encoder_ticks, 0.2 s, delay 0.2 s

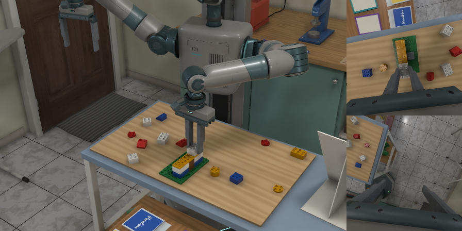R joints -5 126 31 105 -49 100 -150, 419 -432 270, 0 0 -100, 0 -100 0, 128. L joints 115 27 -108 85 -67 86 39, 658 152 77, 0 0 -100, -26 -97 0, 30. Torso joints 531. Base. Camera 1887 647 1009, -78 -36 -52, -41 91 -3
1986,3482,2404,3237,1496,3189,346,128,3360,2357,816,3018,1282,3024,2487,30,531,0,0,2048

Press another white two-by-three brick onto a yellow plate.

1984,3483,2404,3235,1496,3189,345,128,3361,2355,807,3017,1285,3018,2484,18,531,0,0,2048
